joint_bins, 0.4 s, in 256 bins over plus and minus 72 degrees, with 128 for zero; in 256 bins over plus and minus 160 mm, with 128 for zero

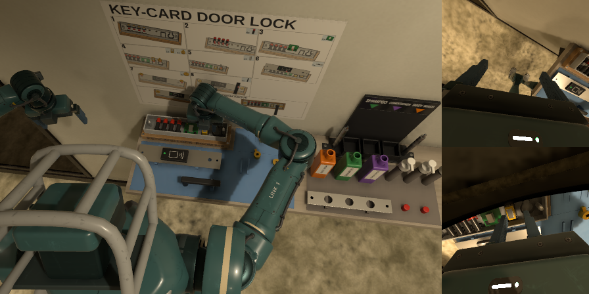R joints 92 28 -99 90 -94 80 -116, 513 -104 69, 10 -1 -100, -2 -100 0, 34. L joints 111 68 -105 112 -85 89 -122, 427 324 161, 9 2 -100, 25 -97 0, 110. Torso joints 371. Base. Camera -27 -214 1034, 44 5 -90, 12 -99 0

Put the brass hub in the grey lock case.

133 158 122 154 121 126 143 79 128 128 128 128 128 128 128 255 127 128 128 128
